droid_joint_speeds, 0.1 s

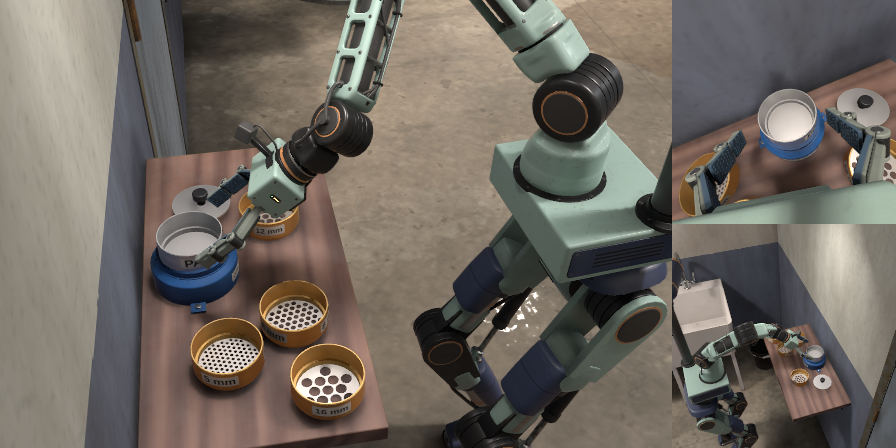R joints 50 44 63 127 -125 49 -65, 605 -34 956, 72 -18 -67, -25 -97 0, 130. Torso joints 349. Camera 628 863 1748, -18 -72 -67, -97 25 0

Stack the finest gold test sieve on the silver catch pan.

[-0.05, -0.08, 0.22, 0.37, -0.18, 0.11, 0.20, 0.06, -0.005]
